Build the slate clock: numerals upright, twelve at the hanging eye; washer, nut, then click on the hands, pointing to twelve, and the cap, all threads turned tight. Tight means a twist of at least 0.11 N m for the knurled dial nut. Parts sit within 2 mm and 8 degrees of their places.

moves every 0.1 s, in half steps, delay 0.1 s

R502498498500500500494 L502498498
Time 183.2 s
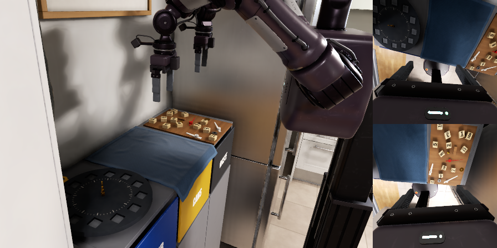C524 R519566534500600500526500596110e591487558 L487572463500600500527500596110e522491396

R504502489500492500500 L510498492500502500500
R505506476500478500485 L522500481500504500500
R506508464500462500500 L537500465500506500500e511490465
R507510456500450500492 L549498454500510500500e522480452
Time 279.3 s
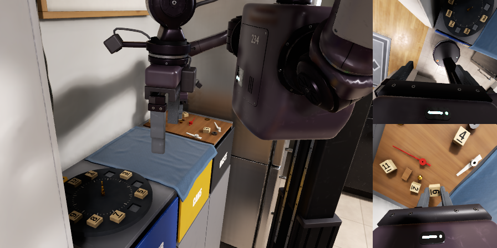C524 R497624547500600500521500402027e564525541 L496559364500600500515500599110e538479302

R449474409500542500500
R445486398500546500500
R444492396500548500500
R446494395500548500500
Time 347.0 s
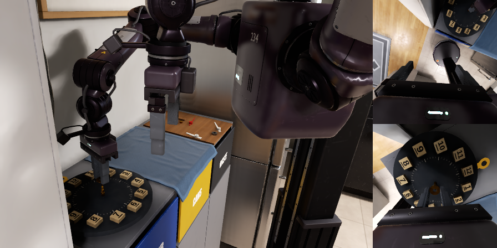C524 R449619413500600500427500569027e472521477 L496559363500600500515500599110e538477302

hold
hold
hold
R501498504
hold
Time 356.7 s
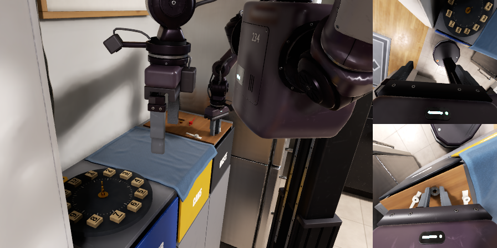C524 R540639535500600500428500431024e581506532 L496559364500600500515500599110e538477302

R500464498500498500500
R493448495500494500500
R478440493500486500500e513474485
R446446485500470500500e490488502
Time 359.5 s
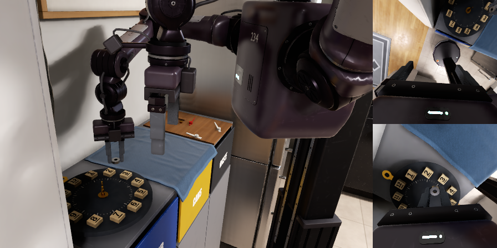C524 R452616427500600500592500540024e474518489 L496558363500600500515500599110e538477302

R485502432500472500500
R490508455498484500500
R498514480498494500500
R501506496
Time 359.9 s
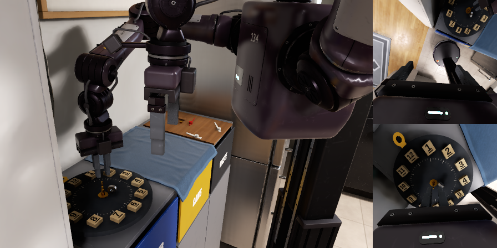C524 R449617414500600500583499556015e472519477 L496559363500600500515500599110e538477302

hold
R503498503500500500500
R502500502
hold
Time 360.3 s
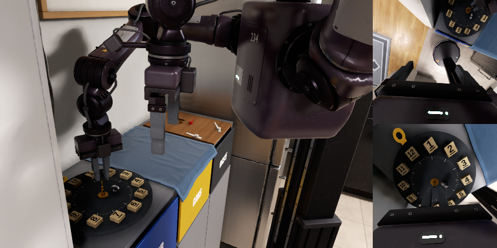C524 R449618413500600500582500557015e472519477 L496559363500600500515500599110e538477302

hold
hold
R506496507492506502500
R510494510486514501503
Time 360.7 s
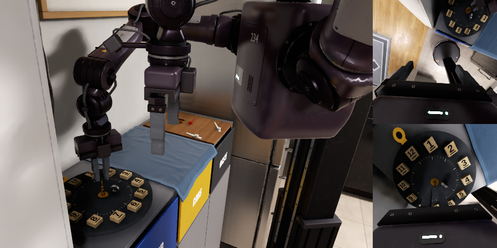C524 R449618413500600499583500556015e472520479 L496559363500600500515500599110e538477302

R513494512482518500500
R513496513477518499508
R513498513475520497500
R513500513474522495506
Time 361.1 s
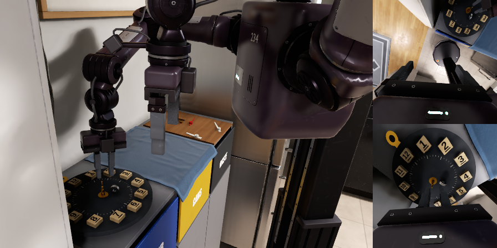C524 R451617416499599484590507544023e476522494 L496559363500600500515500599110e538477302

R516502515472524496500
R516504515472524494503
R516506515472524492500
R515508513469524490500
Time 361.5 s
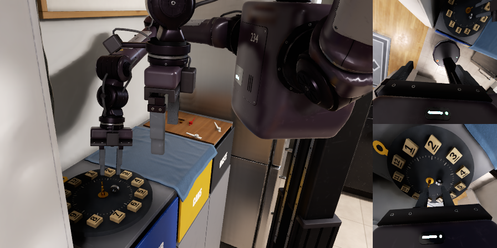C524 R454618419499593464596511524032e484528510 L496559364500600500515500599110e538477302

R513512512469524490500
R510514510471522488500
R509516504471520488500
R504516501473518488500
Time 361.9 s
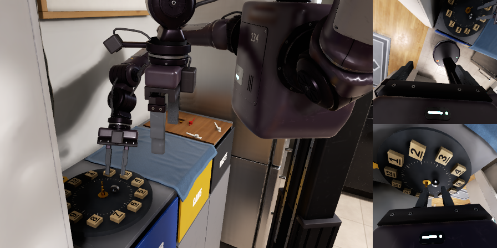C524 R456621421498583444600505505032e494534520 L496559364500600500515500599110e538477302

R504516501475512491500
R502514502477506497500
R502514500479504498500
R502510500484500500500
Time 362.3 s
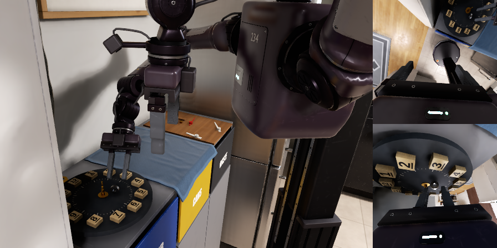C524 R457625421497571430600500496032e498538524 L496559364500600500515500599110e538477302

R502506500
R504502499498500500500
R503498497
hold
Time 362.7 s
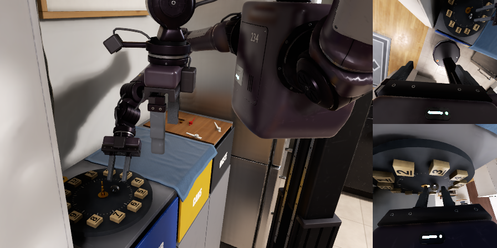C524 R457626421498567426600500496032e499539524 L496559364500600500515500599110e538477302

R502498498
R502506491500504500500
R500512484500506500500
R500514482500504502500
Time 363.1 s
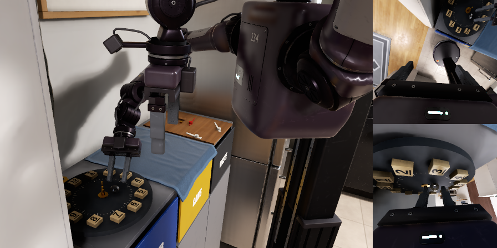C524 R457627420497567426600499495032e499540524 L496559364500600500515500599110e538477302

R500512484
R501510487
R502506491
R503502495
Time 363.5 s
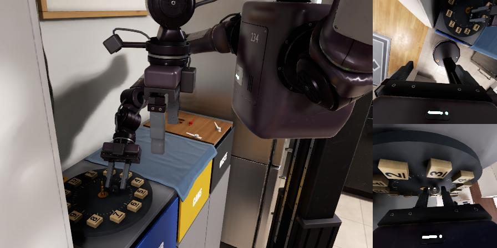C524 R456630416495567426600500493032e497542521 L496559364500600500515500599110e538477302

hold
hold
R502500500500500500483
hold
hold
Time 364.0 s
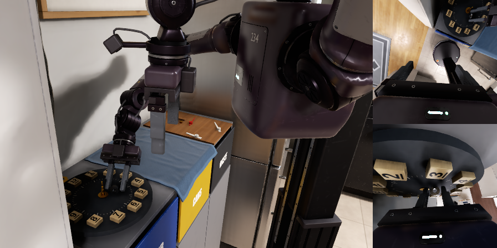C524 R456630416495567426600500493032e497543521 L496559364500600500515500599110e538477302

hold
R502498502
hold
hold
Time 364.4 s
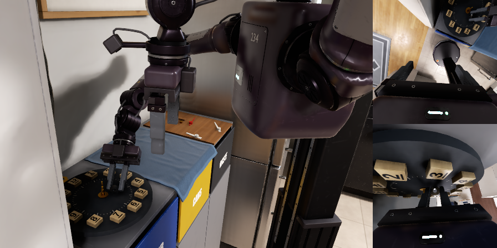C524 R456630416495567426600500493023e497543521 L496559364500600500515500599110e538477302

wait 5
R502498502502500500500
R505496503506500499500
R505494503512500499500
R505494503518500500500
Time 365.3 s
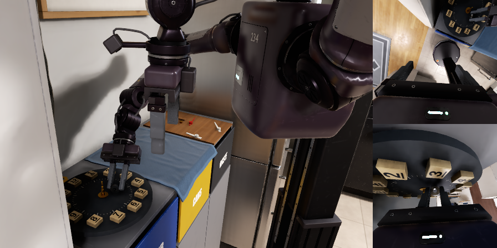C524 R457630417495571430600500493023e496542521 L496559364500600500515500599110e538477302

R506494501526500498500
R508496500532500497500e465476471
R507494503534500498500
R507494505536500498500
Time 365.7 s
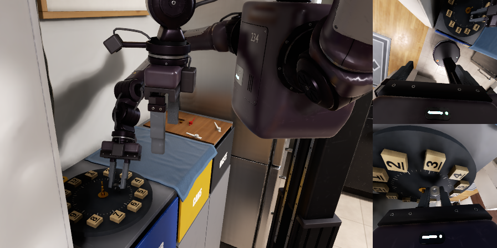C524 R458629417496585447600500493023e490537515 L496559364500600500515500599110e538477302

R509496504538500498500
R509496502540500497500
R509496502540500497500
R511498502540500497500
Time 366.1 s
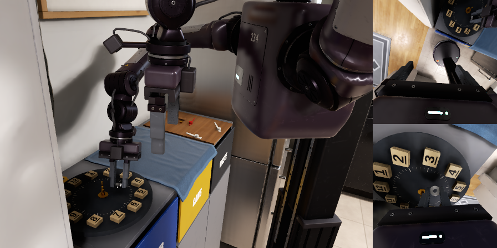C524 R459628418498597474600500493023e480533502 L496559364500600500515500599110e538477302

R511498502540500497500
R511498502538500498500
R511500502538500498500e474484401
R509502502536500498500e478472390
